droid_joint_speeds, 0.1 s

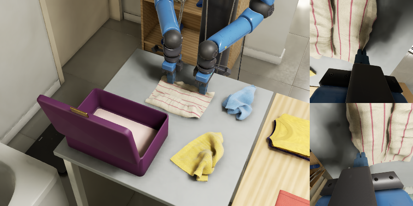R joints -37 -4 92 0 -87 -56, 342 -16 22, 0 0 -100, 100 6 0, 2. L joints -18 -14 101 0 -87 -69, 333 133 22, 0 0 -100, -100 -5 0, 2. Torso joints 774. Base. Camera 1448 541 1225, -58 -34 -74, -50 87 0

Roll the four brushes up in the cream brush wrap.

[0.01, 0.00, 0.16, 0.00, -0.16, -0.01, 0.97, 0.00, -0.01, 0.18, 0.00, -0.16, 0.00, 0.97, 0.000, 0.000, 0.000, 0.00]
